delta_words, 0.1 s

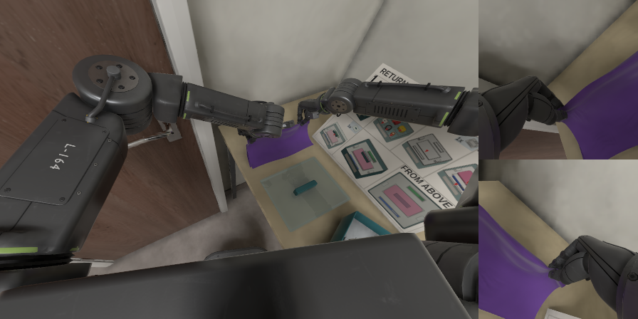R 234 463 474, 0 100 1, -40 -1 92, 0, tips 12 29 105, 20 38 104, 6 39 106, -9 36 47, -18 35 43. L 40 463 388, -1 100 1, 41 1 -91, 0, tips 11 -29 105, 15 -39 104, 5 -38 105, -9 -36 47, -18 -35 43. Base. Camera 1354, 0 84 54, 100 0 0

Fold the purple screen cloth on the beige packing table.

R left 12 down 22 away 27 tipaway 0t502521492i498493497m498490494r500499500l500500500 L left 12 down 22 away 26 tipaway 0 open 1t503478492i502510496m499508495r500501500l500500500 B500500500
